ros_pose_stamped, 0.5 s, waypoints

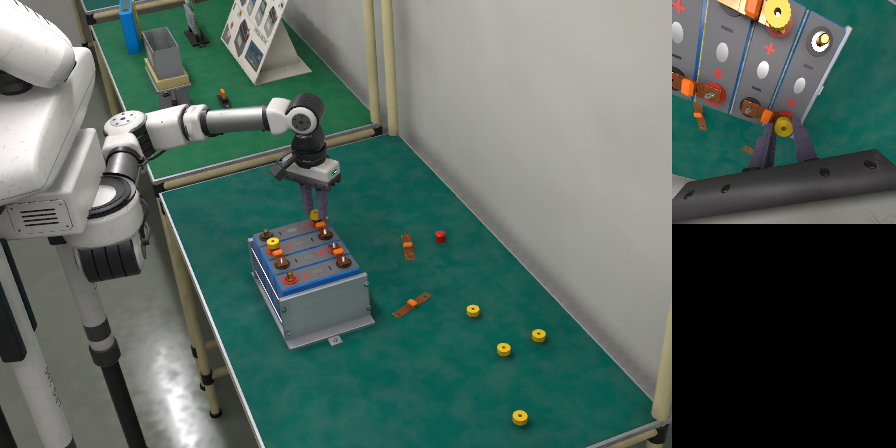R 575 311 158, -1 0 -100, -81 58 1, 23. Base. Camera 643 -1204 1160, -2 82 -57, 100 -4 -8
pose: {position: {x: 0.5754, y: 0.3105, z: 0.1583}, orientation: {x: 0.456, y: -0.890, z: -0.002, w: 0.004}}
gripper: {position: 0.0233}
base: {forward: 0.0000, left: 0.0000, turn_left: 0.000}

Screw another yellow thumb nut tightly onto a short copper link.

pose: {position: {x: 0.5755, y: 0.3104, z: 0.1592}, orientation: {x: 0.025, y: -1.000, z: 0.001, w: -0.001}}
gripper: {position: 0.0383}
base: {forward: 0.0000, left: -0.0001, turn_left: 0.000}
